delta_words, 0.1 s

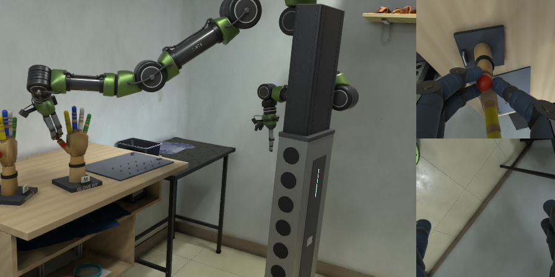R 298 418 1941, -4 87 49, -34 -48 81, 126, tips 0 -75 146, 12 74 147, -12 74 147. L -520 342 1438, 19 93 31, -61 -14 78, 9, tips 0 14 145, 12 -12 146, -12 -11 146. Base. Camera 552, 1 22 98, 100 -7 0

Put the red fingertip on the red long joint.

R right 0i500500500m500500500 L right 2 down 6 away 3 cw 1 tipright 1 close 9t500488495i500510496m500510496 B500500500
